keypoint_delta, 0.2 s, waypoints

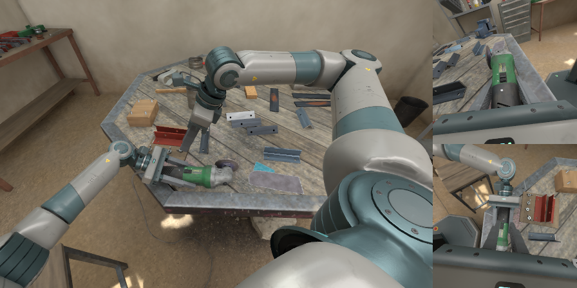R -92 403 418, -42 91 4, 11 0 99, 27. L -84 574 416, 89 46 -2, -9 12 -99, 60. Base. Head -39 44. Camera 600, 0 70 72, 100 0 0

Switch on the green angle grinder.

R500500499500499501500499501 L500468501501498507499504488 B500500500
